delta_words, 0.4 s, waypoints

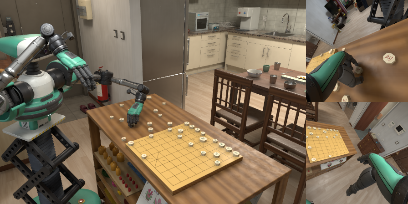R -288 323 925, 0 100 0, 93 0 -37, 96, tips 15 -12 123, 21 106 124, 4 106 125, -13 107 122, -28 104 102. L -134 736 1361, 1 100 0, 53 0 85, 24, tips 15 -19 124, 15 -74 125, 7 -43 74, -10 -40 66, -22 -39 59. Base. Camera 751, -1 40 92, 100 2 0

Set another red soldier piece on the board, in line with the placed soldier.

R right 0 L near 1 close 7t500496500i500506500m500500500r500500500l500500500 B500500500
